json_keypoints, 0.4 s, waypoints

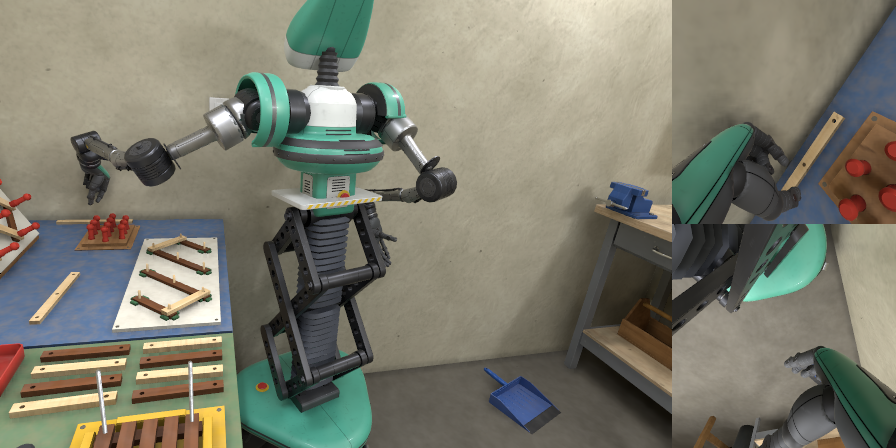R -55 -261 -18, -94 -18 -28, 29 -4 -95, 96, tips 15 -12 123, 21 106 124, 4 106 125, -13 107 122, -28 104 102. L 478 570 92, 2 28 -96, -84 52 13, 17, tips 15 -24 125, 16 -69 125, 7 -43 74, -10 -40 66, -21 -39 60. Base. Camera -1049 703 557, 76 -55 -34, -56 -82 9
{"right": {"points": [57.8, -240.1, 16.0, -72.3, -259.1, 37.5, -38.2, -263.8, -73.3], "thumb": [15.0, -12.0, 123.1], "index": [21.1, 105.7, 124.2], "middle": [4.0, 106.4, 125.3], "ring": [-12.5, 106.7, 121.6], "little": [-28.1, 104.4, 102.2]}, "left": {"points": [476.1, 536.4, 207.2, 463.0, 579.4, 94.4, 494.0, 560.1, 89.4], "thumb": [15.2, -24.3, 124.5], "index": [15.5, -68.9, 125.4], "middle": [6.6, -43.4, 74.3], "ring": [-9.9, -40.2, 66.5], "little": [-21.3, -38.9, 59.9]}, "base": [0.0, 0.0, 0.000]}

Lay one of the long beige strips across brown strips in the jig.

{"right": {"points": [57.8, -240.2, 16.1, -72.3, -259.1, 37.6, -38.2, -263.9, -73.2], "thumb": [14.9, -12.0, 123.1], "index": [21.1, 105.6, 124.3], "middle": [3.9, 106.3, 125.3], "ring": [-12.6, 106.7, 121.6]}, "left": {"points": [495.6, 537.7, 164.0, 483.5, 584.1, 52.4, 514.0, 563.9, 46.9], "thumb": [15.2, -24.5, 124.5], "index": [15.4, -69.2, 125.4], "middle": [6.5, -44.1, 74.2], "ring": [-10.0, -40.2, 67.0], "little": [-21.1, -38.9, 60.3]}}
